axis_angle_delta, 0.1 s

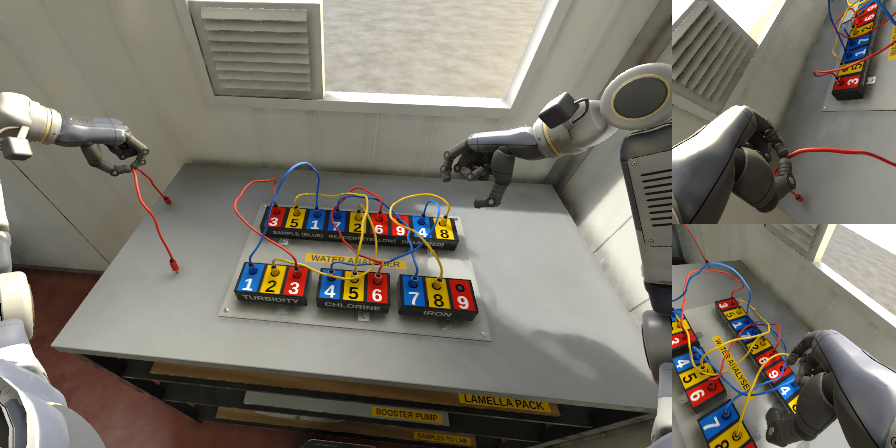R 517 -168 1050, -19 29 -94, 84 54 0, 39, tips 15 10 114, 15 84 116, 6 43 74, -10 41 66, -21 39 60. L 573 467 1010, 17 -5 -98, -68 71 -16, 0, tips 17 -38 107, 19 -52 108, 6 -44 67, -10 -42 59, -21 -41 53. Base. Camera 113 8 1386, 68 6 -73, 9 -100 0

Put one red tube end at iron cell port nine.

right position: -0.4 4.9 0.2; rotation: 0.79 -0.61 -0.11 0.1; gripper: 3.9; thumb: -0.1 -0.1 0.0; index: 0.1 0.0 0.0; middle: 0.0 0.0 0.0; ring: 0.0 0.0 0.0; little: 0.1 0.0 -0.1
left position: -1.1 -1.7 3.9; rotation: -0.64 0.14 0.76 7.7; gripper: 0.0; thumb: 0.1 -0.4 -0.2; index: 0.1 0.5 -0.3; middle: 0.0 0.0 0.0; ring: 0.0 0.0 0.0; little: 0.0 0.0 0.0
base: 0.0 0.0 0.0
